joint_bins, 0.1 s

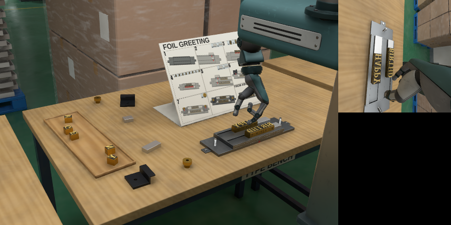R joints 19 72 110 19 113, 346 -71 935, 11 55 -83, -73 -53 -44, 21, tips 15 22 125, 15 72 126, 6 44 74. Torso joints 969. Base. Camera -409 705 1450, 76 -49 -43, -54 -84 1

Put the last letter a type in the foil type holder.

127 126 134 108 94 55 128 128 128 128 128 128 128 128 128 128 128 128 128
